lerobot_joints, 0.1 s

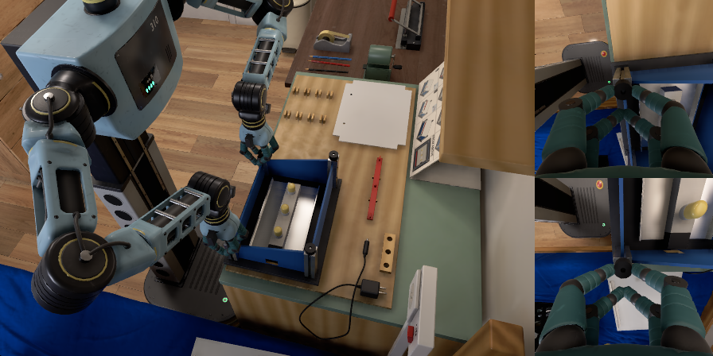R joints 80 61 -122 132 -123 65 -100, 293 -206 919, 0 0 -100, 100 -1 0, 17, tips 18 -17 130, 19 16 130, -19 5 130, -19 -5 129. L joints 55 36 -95 123 -127 84 83, 293 73 919, 0 0 -100, 99 -11 0, 17, tips 19 16 130, 19 -18 130, -19 -5 130, -19 5 130. Torso joints 835. Base. Camera 588 -615 1793, -23 56 -79, 96 27 -9
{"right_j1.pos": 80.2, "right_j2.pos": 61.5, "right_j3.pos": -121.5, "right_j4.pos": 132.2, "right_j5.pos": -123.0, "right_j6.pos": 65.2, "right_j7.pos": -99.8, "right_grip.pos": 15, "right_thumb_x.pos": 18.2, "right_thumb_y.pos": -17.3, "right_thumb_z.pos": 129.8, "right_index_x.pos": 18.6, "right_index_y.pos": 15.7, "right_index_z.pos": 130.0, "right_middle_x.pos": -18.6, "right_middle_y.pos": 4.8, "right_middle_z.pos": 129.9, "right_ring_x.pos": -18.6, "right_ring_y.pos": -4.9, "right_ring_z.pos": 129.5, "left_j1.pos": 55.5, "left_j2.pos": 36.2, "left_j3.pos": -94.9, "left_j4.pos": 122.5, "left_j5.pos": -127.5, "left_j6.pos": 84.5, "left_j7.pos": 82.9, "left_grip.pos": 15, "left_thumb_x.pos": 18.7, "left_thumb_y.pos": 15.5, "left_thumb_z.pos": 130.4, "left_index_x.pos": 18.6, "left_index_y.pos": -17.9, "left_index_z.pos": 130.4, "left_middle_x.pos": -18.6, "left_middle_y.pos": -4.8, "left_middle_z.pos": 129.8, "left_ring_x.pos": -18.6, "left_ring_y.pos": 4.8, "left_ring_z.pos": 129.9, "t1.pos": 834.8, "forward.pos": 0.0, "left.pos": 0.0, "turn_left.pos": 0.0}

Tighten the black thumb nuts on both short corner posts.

{"right_j1.pos": 80.1, "right_j2.pos": 62.2, "right_j3.pos": -121.8, "right_j4.pos": 133.1, "right_j5.pos": -123.9, "right_j6.pos": 65.0, "right_j7.pos": -88.9, "right_grip.pos": 2, "right_thumb_x.pos": 18.2, "right_thumb_y.pos": 3.7, "right_thumb_z.pos": 120.2, "right_index_x.pos": 18.6, "right_index_y.pos": -14.5, "right_index_z.pos": 113.1, "right_middle_x.pos": -18.6, "right_middle_y.pos": -23.5, "right_middle_z.pos": 109.4, "right_ring_x.pos": -18.6, "right_ring_y.pos": 23.1, "right_ring_z.pos": 109.1, "left_j1.pos": 57.0, "left_j2.pos": 36.0, "left_j3.pos": -97.0, "left_j4.pos": 123.3, "left_j5.pos": -127.5, "left_j6.pos": 84.1, "left_j7.pos": 75.1, "left_grip.pos": 2, "left_thumb_x.pos": 18.8, "left_thumb_y.pos": -6.5, "left_thumb_z.pos": 120.1, "left_index_x.pos": 18.6, "left_index_y.pos": 14.4, "left_index_z.pos": 112.6, "left_middle_x.pos": -18.6, "left_middle_y.pos": 23.4, "left_middle_z.pos": 109.5, "left_ring_x.pos": -18.6, "left_ring_y.pos": -23.4, "left_ring_z.pos": 109.5, "t1.pos": 835.6, "forward.pos": 0.0, "left.pos": 0.1, "turn_left.pos": 0.0}
